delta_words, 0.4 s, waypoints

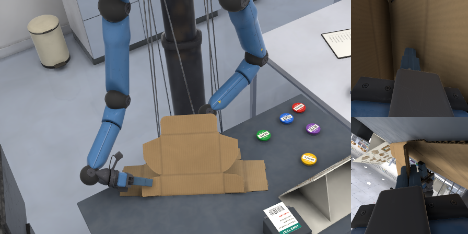R -246 1359 1058, 93 37 6, -31 68 66, 6. L -78 1397 1156, -33 51 -80, 19 86 47, 0. Base. Camera 1412, -7 69 72, 99 11 0

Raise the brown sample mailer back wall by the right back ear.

R right 1 up 4 near 18 tipaway 24 cw 6 tipright 5 close 6 L right 2 down 8 near 1 tipaway 1 open 1 B500500500
